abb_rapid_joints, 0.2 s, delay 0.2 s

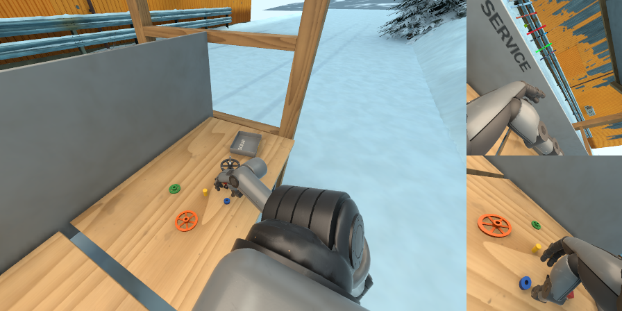R joints -30 16 26 123 36 -61 -17, 352 -498 81, 6 -6 -100, 99 -8 6, 52, tips 16 13 124, 27 82 125, 6 81 125, -13 41 62. L joints 10 61 35 121 98 -59 98, 533 320 628, 31 -95 10, -92 -27 30, 96, tips 17 13 122, 29 -106 123, 6 -107 125, -18 -107 121. Torso joints 782. Base. Head -62 41. Camera 91 -74 706, 36 -67 -65, -88 -47 0
T_ROB_R: MoveAbsJ [-29.8,16.2,25.7,122.6,36.0,-61.1,-17.3], vmax, fine, tool0;
T_ROB_R: g_MoveTo 51.9;
T_ROB_R: Set_thumb [16.3,13.0,123.6];
T_ROB_R: Set_index [26.7,81.8,125.1];
T_ROB_R: Set_middle [5.6,81.1,124.6];
T_ROB_R: Set_ring [-13.3,41.0,62.3];
T_ROB_L: MoveAbsJ [10.2,61.2,35.2,121.4,97.9,-59.0,98.5], vmax, fine, tool0;
T_ROB_L: g_MoveTo 96.0;
T_ROB_L: Set_thumb [16.8,12.7,121.9];
T_ROB_L: Set_index [29.1,-106.0,123.5];
T_ROB_L: Set_middle [5.6,-106.9,124.6];
T_ROB_L: Set_ring [-18.0,-107.0,121.0];
Set_torso [781.7];
Set_base [0.0,0.0,0.0];
Set_head [-61.7,40.5];

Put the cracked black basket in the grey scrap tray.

T_ROB_R: MoveAbsJ [-30.2,15.4,29.5,132.0,28.6,-60.7,-9.2], vmax, fine, tool0;
T_ROB_R: g_MoveTo 78.9;
T_ROB_R: Set_thumb [16.3,-1.0,123.6];
T_ROB_R: Set_index [28.1,94.6,124.7];
T_ROB_R: Set_middle [5.6,94.1,124.6];
T_ROB_R: Set_ring [-13.3,40.0,66.3];
T_ROB_L: MoveAbsJ [10.4,61.4,35.0,121.4,97.8,-58.9,98.7], vmax, fine, tool0;
T_ROB_L: Set_thumb [16.8,12.6,122.0];
Set_torso [780.8];
